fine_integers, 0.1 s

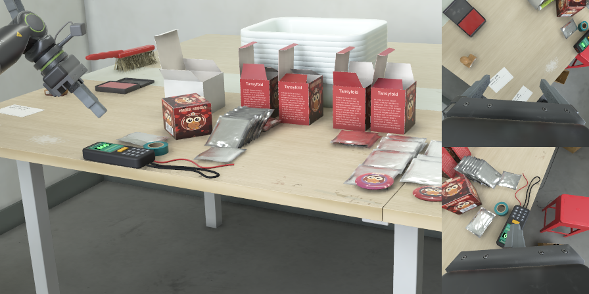R 359 -457 111, 28 -55 -78, -89 -45 0, 0. L 597 -27 250, 8 -32 -95, -79 -60 14, 110. Camera -744 -1410 493, 81 49 -31, 50 -86 -5
35929,-45703,11073,22857,-13980,7931,0,59695,-2729,25015,25876,-12421,3019,11000

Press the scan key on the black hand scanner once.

36275,-45351,10468,22904,-13880,8021,0,59649,-2797,25027,25872,-12426,3041,11000
